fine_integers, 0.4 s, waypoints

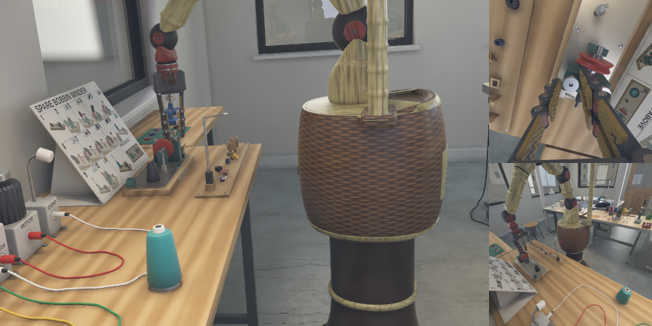R 577 -3 113, 0 -1 -100, 86 51 -1, 29. Base. Camera -76 1525 471, 27 -92 -28, -96 -26 -7
57739,-300,11296,15584,27270,-114,2934,0,0,0

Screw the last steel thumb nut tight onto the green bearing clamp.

57816,-271,11293,22312,22030,-99,1439,36,-51,-4
